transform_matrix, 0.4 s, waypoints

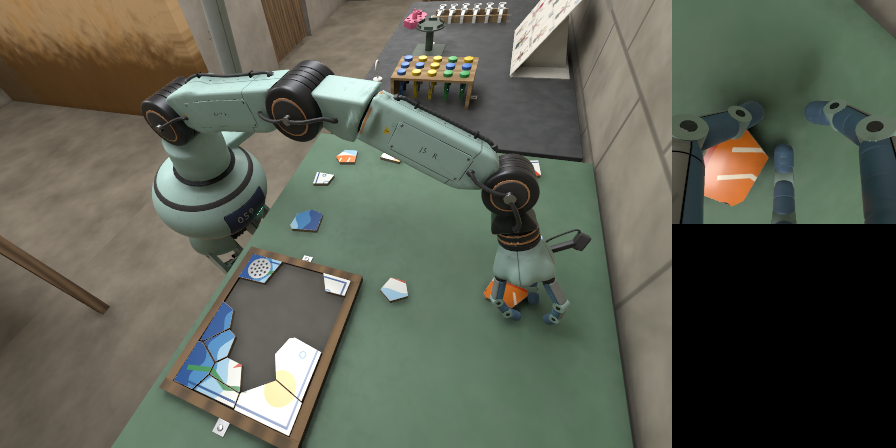R 774 56 22, 44 -16 -88, 11 -97 23, 40, tips 0 -28 147, 24 14 147, -24 14 147. Base. Camera 696 -305 596, -46 46 -76, 80 58 -14
matrix: 0.891 0.112 0.440 0.774 0.201 -0.966 -0.163 0.056 0.407 0.234 -0.883 0.022; gripper: 0.040; thumb: 0.000 -0.028 0.147; index: 0.024 0.014 0.147; middle: -0.024 0.014 0.147
base: 0.000 0.000 0.000

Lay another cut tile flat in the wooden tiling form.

matrix: 0.935 0.137 0.326 0.696 0.185 -0.975 -0.121 0.086 0.301 0.173 -0.938 0.027; middle: -0.023 0.014 0.146
